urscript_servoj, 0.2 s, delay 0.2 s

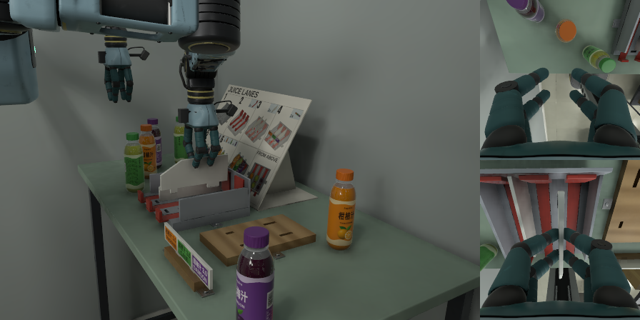R joints 86 11 -103 83 -92 76 -17, 457 14 133, -1 -1 -100, 0 -100 1, 0, tips 18 -6 130, 19 9 131, -19 8 131, -19 -6 130. L joints 78 90 -75 127 -88 92 -53, 363 354 247, 0 0 -100, 0 -100 0, 30, tips 19 23 131, 19 -23 131, -19 -23 131, -19 23 131. Torso joints 767. Base. Camera 63 -836 397, 49 83 -27, 86 -50 1
servoj([1.5048, 0.1894, -1.8034, 1.4558, -1.6069, 1.3237, -0.2897]) # right
rq_move(255) # right
set_thumb([0.018, -0.006, 0.130]) # right
set_index([0.019, 0.009, 0.131]) # right
set_middle([-0.019, 0.008, 0.131]) # right
set_ring([-0.019, -0.006, 0.130]) # right
servoj([1.3578, 1.5730, -1.3101, 2.2099, -1.5431, 1.6036, -0.9325]) # left
rq_move(187) # left
set_thumb([0.019, 0.023, 0.131]) # left
set_index([0.019, -0.023, 0.131]) # left
set_middle([-0.019, -0.023, 0.131]) # left
set_ring([-0.019, 0.023, 0.131]) # left
set_torso([0.767])
set_base([0.000, 0.000, 0.0000])

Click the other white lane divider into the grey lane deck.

servoj([1.4620, 0.1671, -1.8268, 1.4124, -1.6403, 1.2778, -0.2983]) # right
set_thumb([0.018, 0.028, 0.103]) # right
set_index([0.019, -0.039, 0.082]) # right
set_middle([-0.019, -0.038, 0.083]) # right
set_ring([-0.019, 0.038, 0.084]) # right
servoj([1.3576, 1.5747, -1.3104, 2.2098, -1.5420, 1.6018, -0.9344]) # left
rq_move(186) # left
set_base([0.000, 0.000, -0.0002])
